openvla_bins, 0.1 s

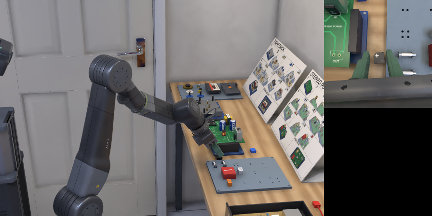R 213 162 1762, 56 70 45, 21 41 -89, 30. Base. Camera 1728, -1 -91 -42

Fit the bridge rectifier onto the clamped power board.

128 131 129 128 128 128 69 128 128 128
